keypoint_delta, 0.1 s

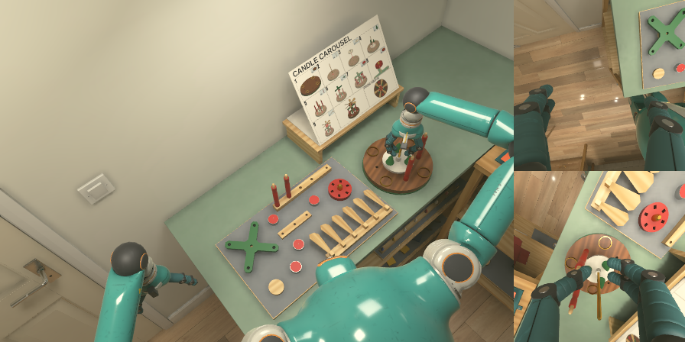R 317 1078 774, -2 100 1, -95 -2 31, 22, tips 0 -20 145, 12 19 147, -12 19 147. L -372 972 312, -1 100 0, 92 1 38, 126, tips 0 75 145, 12 -74 147, -12 -74 147. Base. Camera 1286, -12 82 56, 99 14 0

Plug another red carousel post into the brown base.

R446499495507500497499500502t500500500i500500500m500500500 L500500500 B500500500
